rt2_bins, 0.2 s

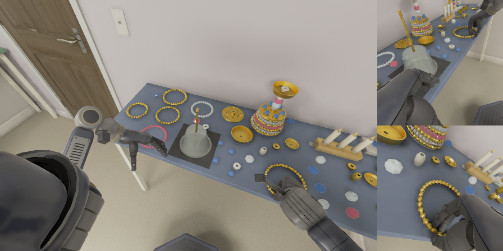R 401 -199 14, 0 0 -100, 94 -35 0, 8, tips 15 34 124, 24 58 125, 6 57 125, -10 40 64, -21 39 57. L 324 263 94, -31 -37 -88, -77 64 0, 96, tips 15 12 123, 21 -106 124, 4 -106 125, -13 -107 122, -28 -104 102. Base. Camera 104 28 629, 60 23 -76, 36 -93 0

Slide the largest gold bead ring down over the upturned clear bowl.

0 128 128 133 128 128 128 255 128 128 128 128 128 128 128 128 128 128 128 126 129 129 126 128 128 128 128 128 128 0 128 128 128 128 128 128 128 128 128 128 128 128 128 128 128 128 128 128
